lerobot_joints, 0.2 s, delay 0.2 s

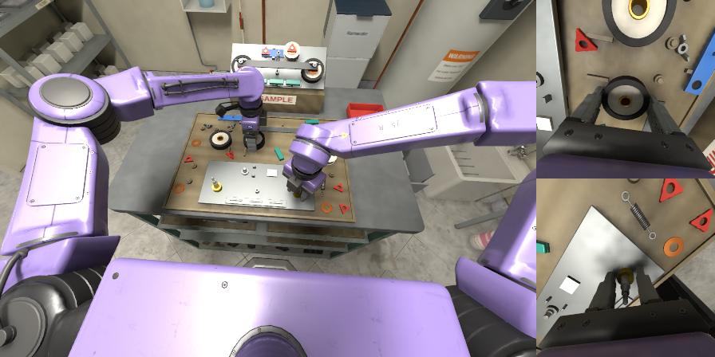R joints 124 28 58 126 87 73 103, 356 -65 40, 0 0 -100, -63 -78 0, 37. L joints 105 22 65 82 -47 -88 -11, 556 85 27, 0 0 -100, 100 -1 0, 75. Torso joints 727. Base. Head 4 61. Camera 115 5 545, 48 3 -88, 7 -100 0
{"right_j1.pos": 123.8, "right_j2.pos": 28.2, "right_j3.pos": 57.5, "right_j4.pos": 125.9, "right_j5.pos": 87.2, "right_j6.pos": 73.1, "right_j7.pos": 103.3, "right_grip.pos": 39, "left_j1.pos": 104.6, "left_j2.pos": 22.3, "left_j3.pos": 65.5, "left_j4.pos": 81.6, "left_j5.pos": -47.5, "left_j6.pos": -87.8, "left_j7.pos": -10.7, "left_grip.pos": 80, "t1.pos": 726.8, "forward.pos": 0.0, "left.pos": 0.0, "turn_left.pos": 0.0, "pan.pos": 4.1, "tilt.pos": 61.1}

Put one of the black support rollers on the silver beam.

{"right_j1.pos": 125.0, "right_j2.pos": 28.7, "right_j3.pos": 58.4, "right_j4.pos": 125.8, "right_j5.pos": 88.5, "right_j6.pos": 74.5, "right_j7.pos": 102.1, "right_grip.pos": 39, "left_j1.pos": 104.6, "left_j2.pos": 22.3, "left_j3.pos": 65.5, "left_j4.pos": 81.5, "left_j5.pos": -47.4, "left_j6.pos": -87.8, "left_j7.pos": -10.7, "left_grip.pos": 69, "t1.pos": 726.8, "forward.pos": 0.0, "left.pos": 0.0, "turn_left.pos": 0.0, "pan.pos": 4.1, "tilt.pos": 61.0}
